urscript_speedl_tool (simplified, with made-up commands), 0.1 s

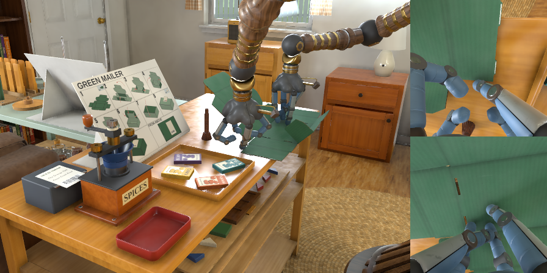R 329 506 1499, -1 100 -1, -99 -1 -17, 0, tips 0 27 160, 31 4 189, 0 33 190, -25 3 188. L 128 520 1226, 5 98 17, 30 15 -94, 13, tips 0 -2 177, 34 0 132, 0 -34 132, -34 0 132. Base. Camera 537, 0 37 93, 100 0 0

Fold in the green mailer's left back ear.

right: speedl(in_tool([0.000, 0.000, 0.000, 0.00, 0.00, 0.00]), a=5)
right: rq_move(255)
right: set_thumb([0.000, 0.000, 0.000])
right: set_index([0.000, 0.000, 0.000])
right: set_middle([0.000, 0.000, 0.000])
right: set_ring([0.000, 0.000, 0.000])
left: speedl(in_tool([0.005, 0.007, -0.001, 0.01, -0.01, -0.02]), a=5)
left: rq_move(228)
left: set_thumb([0.000, 0.011, 0.002])
left: set_index([0.000, 0.000, 0.000])
left: set_middle([0.000, 0.000, 0.000])
left: set_ring([0.000, 0.000, 0.000])
set_base([0.000, 0.000, 0.00])
